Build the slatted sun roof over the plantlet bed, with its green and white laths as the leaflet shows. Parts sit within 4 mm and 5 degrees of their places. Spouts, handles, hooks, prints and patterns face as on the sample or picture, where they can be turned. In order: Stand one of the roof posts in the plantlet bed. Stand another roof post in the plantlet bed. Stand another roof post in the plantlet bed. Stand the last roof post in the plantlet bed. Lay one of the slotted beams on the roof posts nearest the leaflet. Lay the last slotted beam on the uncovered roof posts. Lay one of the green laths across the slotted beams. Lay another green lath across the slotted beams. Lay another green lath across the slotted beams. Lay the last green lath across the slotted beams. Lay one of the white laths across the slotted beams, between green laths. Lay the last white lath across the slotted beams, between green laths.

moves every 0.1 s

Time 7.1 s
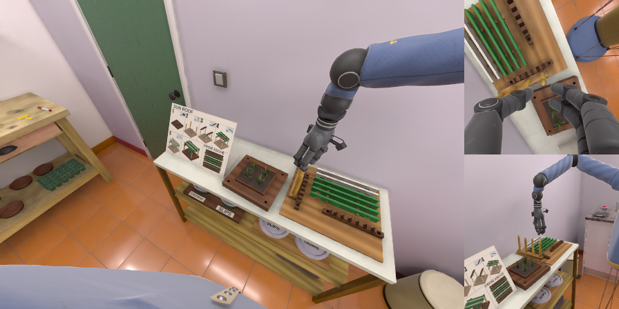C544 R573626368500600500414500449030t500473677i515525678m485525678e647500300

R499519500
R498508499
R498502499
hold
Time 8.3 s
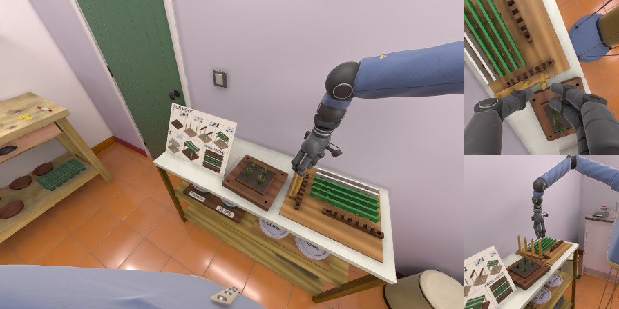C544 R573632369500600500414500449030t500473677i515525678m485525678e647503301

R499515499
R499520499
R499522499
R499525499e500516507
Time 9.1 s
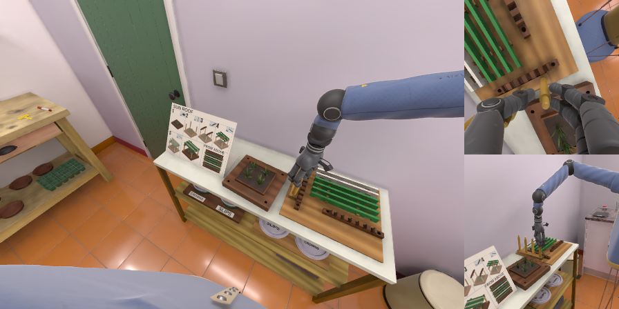C544 R573651368500600500414500449022t500478677i515522678m485522678e647515307

Rt500505500i500496500m500496500
Rt500505500i500496500m500496500
Rt500505500i500496500m500496500
R499499500t500505500i500496500m500496500
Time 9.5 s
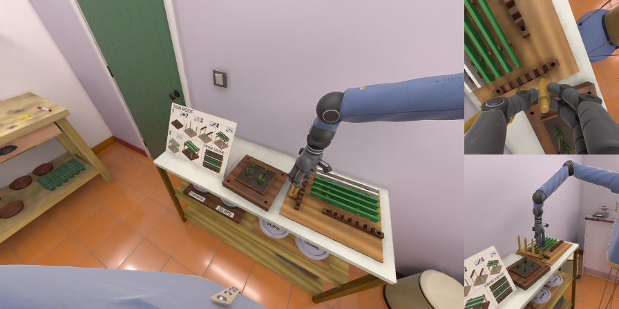C544 R573652368500600500414500449013t500483677i515518678m485518678e647516307

Rt500501500i500501500m500496500
Ri500501500m500496500
Rt500503499i500498500m500499500
Rt500507498i500495499m500498499
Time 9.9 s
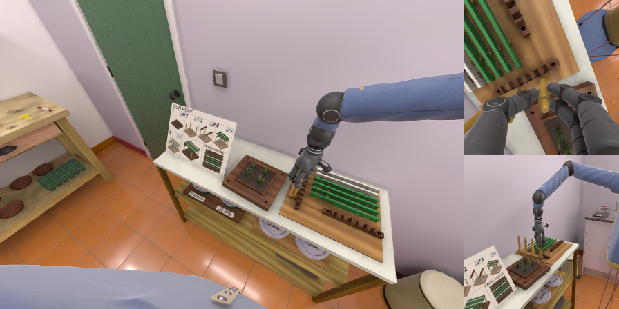C544 R573652368500600500414500449011t500484677i515519678m485515678e647516307

Rt500509497i500493498m500497499
R498498499m500496498
R498491499i500492497
R499482500
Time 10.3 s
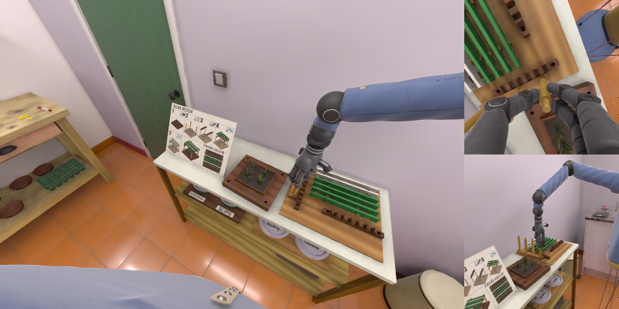C544 R573651368500600500414500449008t500486677i515518678m485515678e647515306

R499472500
R498466500e499479492
R497458501e497473491
R494453505e495473492
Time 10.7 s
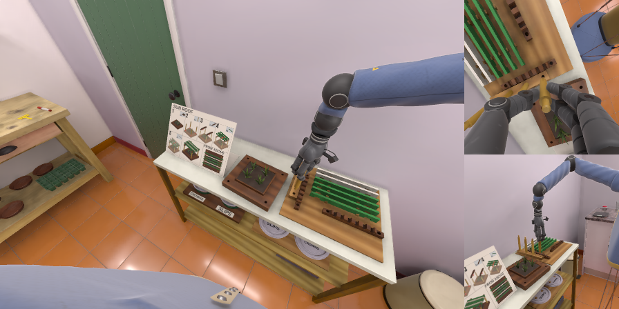C544 R573636369500600500414500449007t500486677i515518678m485514677e647506303

R486457514e486477502
R477466524t500508497i500491498m500496499
R470479533i500491497
R467492537
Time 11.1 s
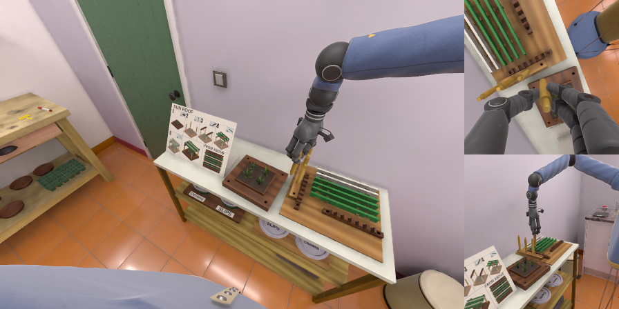C544 R565621379500600500414500449007t500486677i515518678m485514678e637498308

R465500537t500509496m500495498e465504530
R465502537i500490496e463505530
R466502536e464508528
R465502536502500500500e464510527
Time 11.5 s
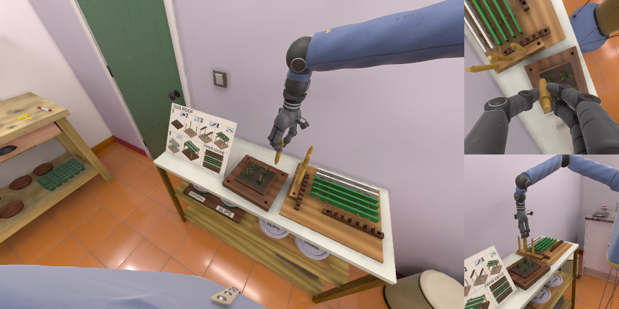C544 R550622395500600499414499449007t500487676i515518678m485514677e621500321

R466503536e462510526
R466503537
R465504538
R465506537
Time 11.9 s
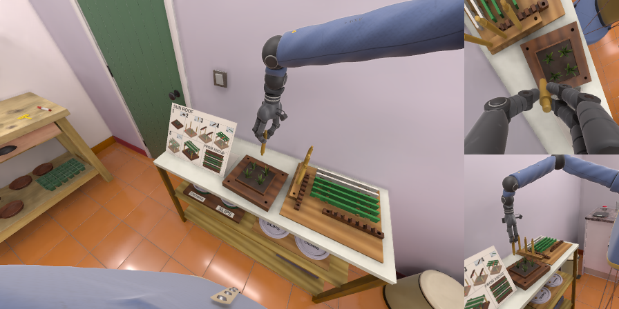C544 R535624411500600500414500449007t500487676i515518678m485514677e603504332

R468514534
R472522529
R481531520e472525516
R489534511
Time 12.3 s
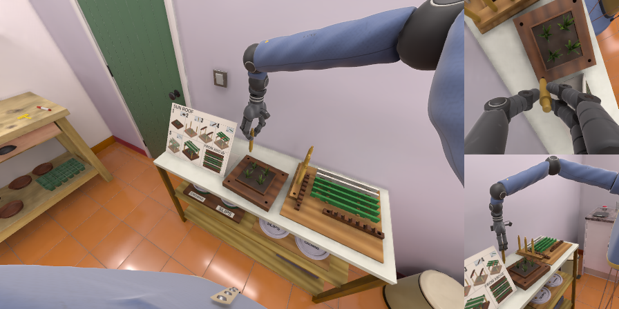C544 R524634424500600500414500449007t500487676i515518678m485514677e586513340

R496528504
R500517500
R501507499
hold
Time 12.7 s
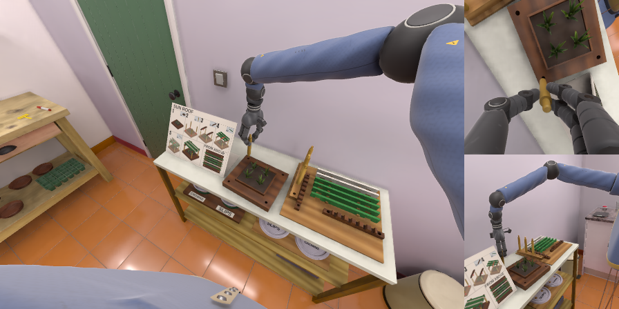C544 R523643425500600500414500449007t500487676i515518678m485514677e584519342

R499499499
hold
hold
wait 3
R500498498
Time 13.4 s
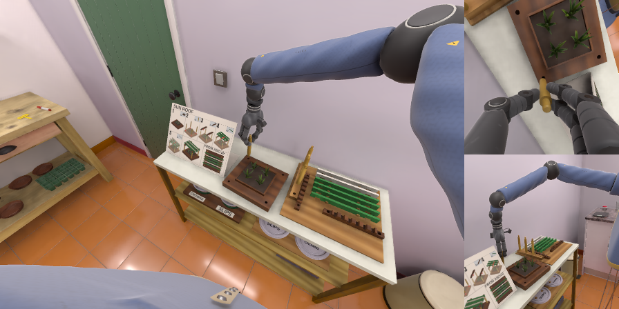C544 R523643426500600501414500449007t500487676i515518678m485514677e585519342

hold
hold
hold
R500502499499500501500
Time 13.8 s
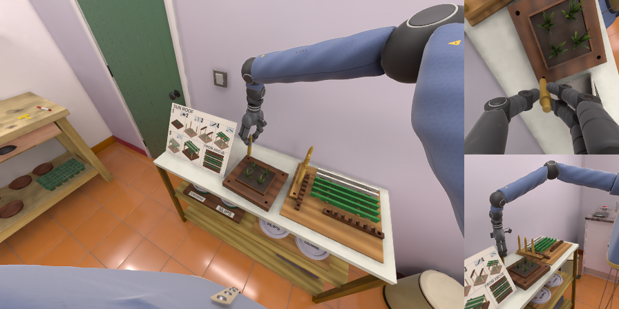C544 R523642425500600501414500449007t500487676i515518678m485514677e585519342

R501504498498500502500
R500506499498500501500
R499508499
R498508499
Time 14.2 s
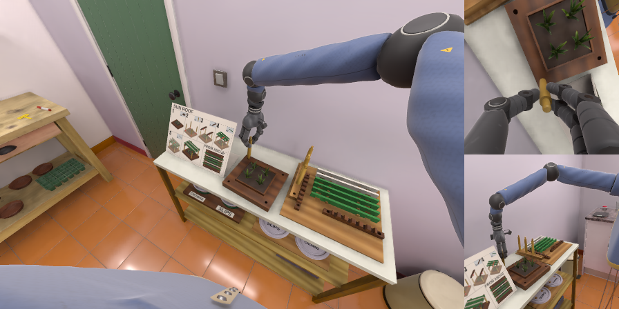C544 R523646425498600498414498449007t500487676i515518678m485514677e585521342

R499507499
hold
R500501499
hold
hold
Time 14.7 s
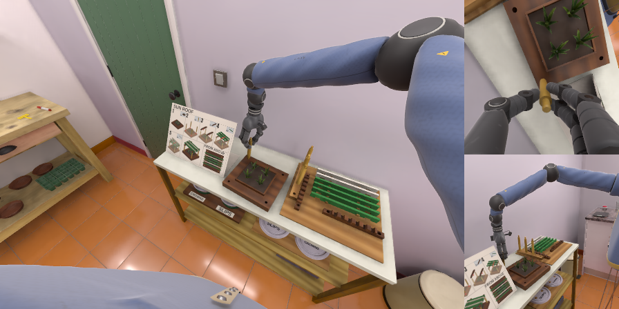C544 R523648425498600498414498449007t500487676i515518678m485514677e585523343

R499504499t500511496i500487495m500494498
R499508499t500519491i500481492m500487495
R499510499500500499500t500525487i500476489m500483492
R499510499
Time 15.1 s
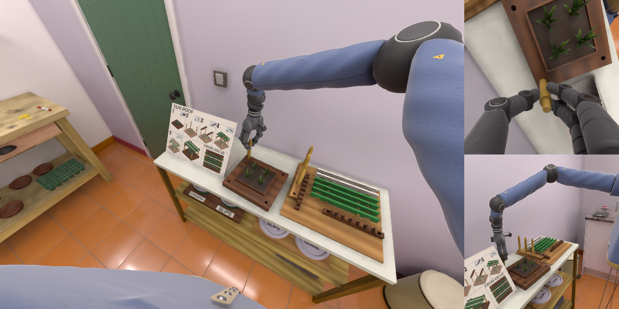C544 R523650425498600498414498449005t500487676i515517678m485512677e585524344

R499507499i500476489m500485493
R500504499i500475489m500487494
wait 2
R500501499
R500500500
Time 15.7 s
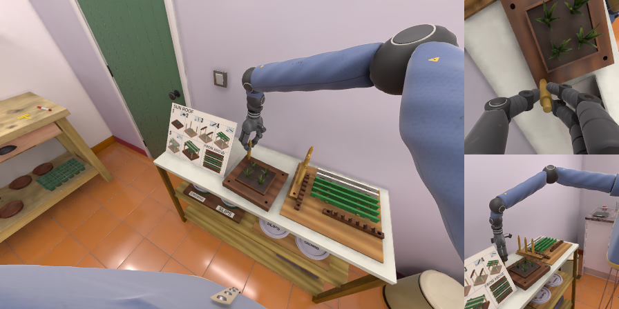C544 R523651425499600498414498449003t500488676i515517678m485510676e584525344

hold
Rt500518491i500481492m500490496
R499499499t500506498i500493498m500497499
Rt500499500i500501500m500501500
Rt500498500i500502500m500502500
Rt500497500i500503500m500503500
R500499499t500496500i500503500m500505500
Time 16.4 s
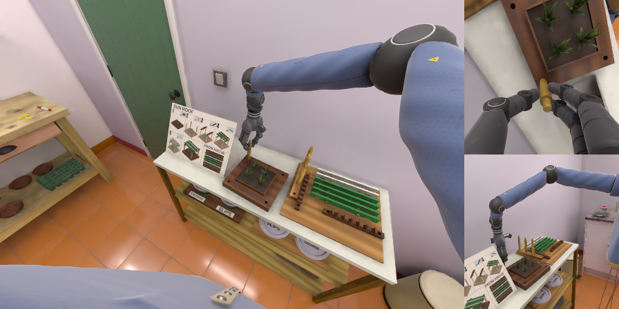C544 R523651425499600498414498449009t500485676i515521678m485512676e584525344

Rt500487500i500509500m500513501
Rt500489500i500509499m500516501
Ri500506500m500513502
Ri500499500m500504501
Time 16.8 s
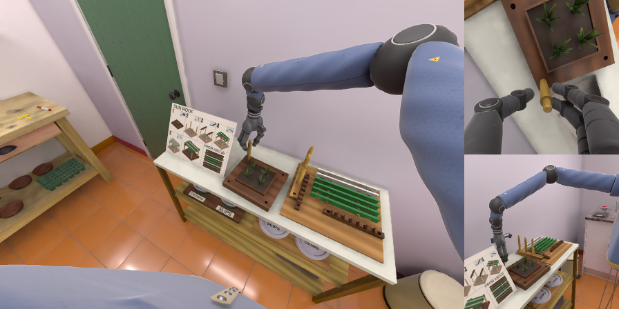C544 R523651425499600498414498449031t500474676i515529678m485526677e584525344

hold
hold
R499497499
R499489499i500499500
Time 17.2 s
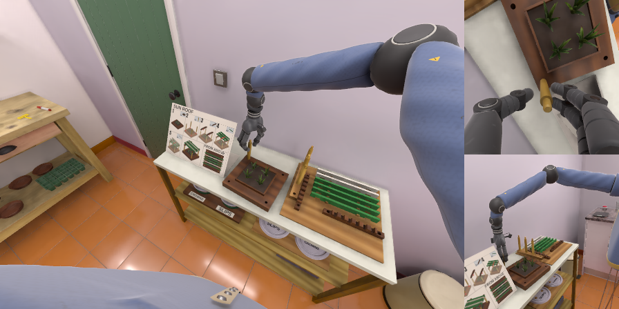C544 R523651425499600498414498449030t500473676i515526678m485526678e584525343

R499480499
R499472499e497483497
R500467498
R507468493
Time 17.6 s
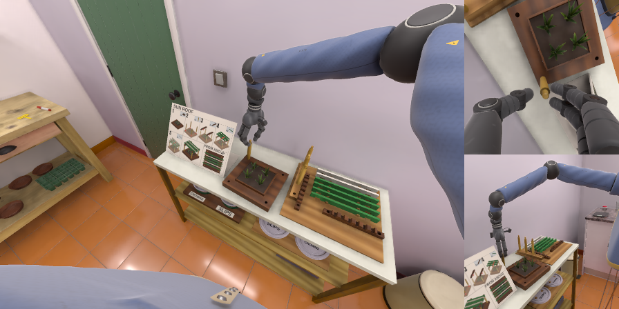C544 R523642425499600499414498449030t500473676i515526678m485526678e585517341

R517474487
R529483479500501500500
R537490473500502500500
R540495470500502500500e543492481
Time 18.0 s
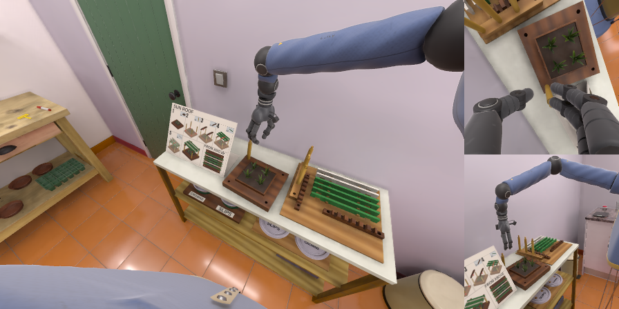C544 R533633419499600499413499450030t500473676i515526678m485526678e600511335

R539497470e540492480
R539497470500502499500
R538497471
R538497471499502500500
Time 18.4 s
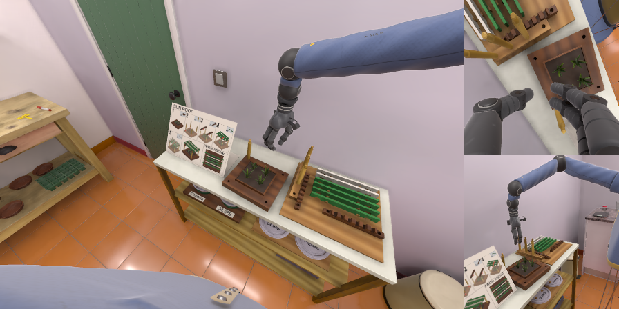C544 R553631404500600501412500453030t500473676i515526678m485526678e618507325

R539497471499502500500e537496475
R538497471e534495475
R538497471500502499500e534496473
R537500471e533500473
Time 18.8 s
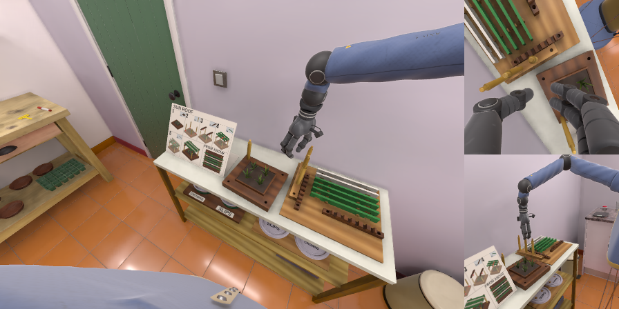C544 R570631392500600501411500455030t500473676i515526678m485526678e635504313

R535504473499502500500e530503475
R524508481
R513510489
R505507495500500499500
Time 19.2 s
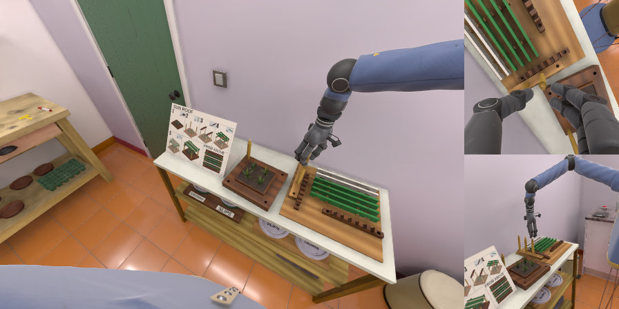C544 R581634383499600500410499457030t500473676i515526678m485526678e644506305

R500502499
hold
hold
hold
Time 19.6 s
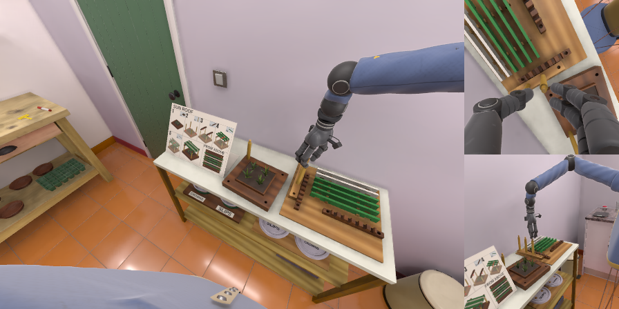C544 R582635383500600501410500457030t500473676i515526678m485526678e645506305

R499507499
R499517500
R499525500
R498527500t500503500i500496500m500497500
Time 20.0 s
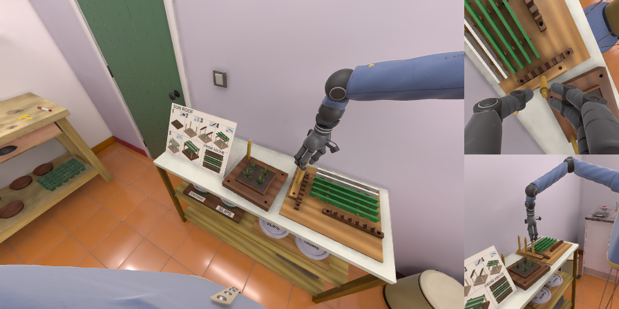C544 R582642383500600500410500457030t500473676i515526678m485526678e645511307

R498526499t500504500i500495500m500496500e499518508
R498521499e498514507
R499511499t500504500i500495500m500496500
R499502499t500504500i500495500m500496500
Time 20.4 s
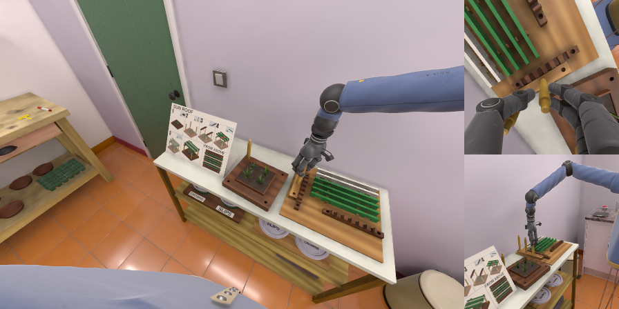C544 R582652383500600500410500457022t500477676i515521678m485522678e645516309

Ri500495500m500496500
Rt500504500i500495500m500496500
Rt500504500i500495500m500496500
Ri500495500m500496500
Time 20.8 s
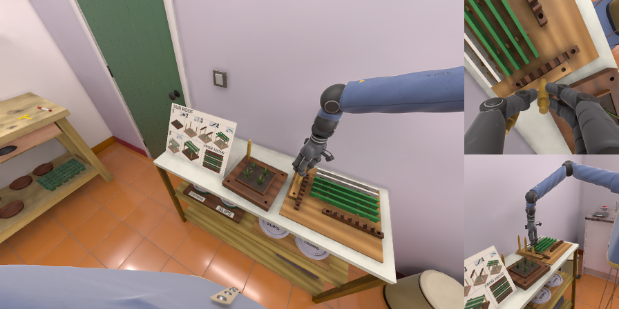C544 R582652383500600500410500457012t500482676i515515678m485518678e645516309

Rt500501500i500495500m500496500
Ri500499499m500499499
Rt500505498i500497498m500497499
Rt500509496i500495497m500495497
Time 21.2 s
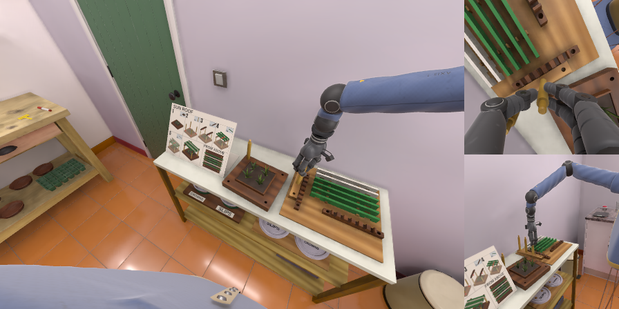C544 R582652383500600500410500457010t500482676i515513678m485516678e645516309

Rt500509496m500494498
Rt500508497i500495498m500493498
hold
R498498500
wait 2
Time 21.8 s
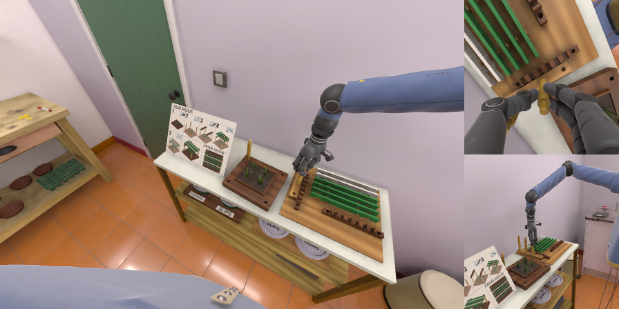C544 R582651383500600500410500457007t500484676i515512677m485516678e645516309

hold
R499490500
R498480500
R497469499
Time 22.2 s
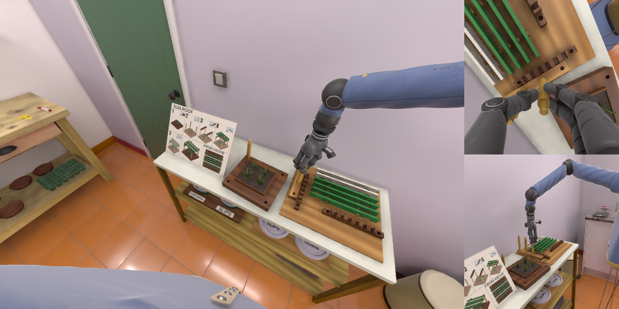C544 R582646383500600501410500457007t500484675i515512677m485516678e645514308

R494462499
R484457500e489475499
R472457501
R459467501
